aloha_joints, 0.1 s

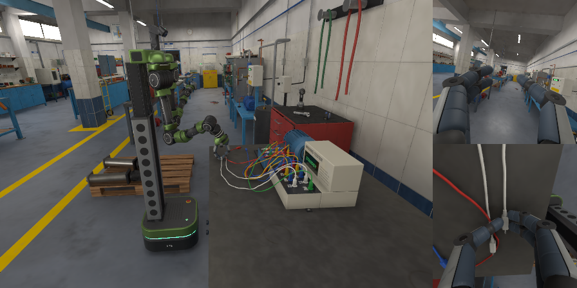R joints 39 2 117 26 -88 150, 438 -436 961, -1 7 -100, -100 1 1, 6, tips 0 -11 142, 12 13 145, -12 13 145. L joints 70 -8 136 -141 18 -134, 205 691 1328, -18 89 42, 98 15 11, 40, tips 0 29 146, 12 -28 147, -12 -28 146. Torso joints 682. Base. Camera 336 -1722 1531, 5 94 -35, 100 -7 -3
[1.222, -0.143, 2.375, -2.459, 0.320, -2.345, 0.32, 0.000, 0.029, 0.146, 0.012, -0.028, 0.147, -0.012, -0.028, 0.146, 0.674, 0.040, 2.041, 0.449, -1.540, 2.620, 0.05, 0.000, -0.011, 0.142, 0.012, 0.013, 0.145, -0.012, 0.013, 0.145, 0.682, 0.000, 0.000, 0.000]

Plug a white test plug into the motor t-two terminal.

[1.221, -0.143, 2.375, -2.462, 0.319, -2.342, 0.32, 0.000, 0.029, 0.145, 0.012, -0.028, 0.147, -0.012, -0.029, 0.146, 0.675, 0.034, 2.033, 0.449, -1.530, 2.615, 0.17, 0.000, -0.022, 0.146, 0.012, 0.019, 0.147, -0.012, 0.017, 0.146, 0.682, 0.000, 0.000, 0.000]
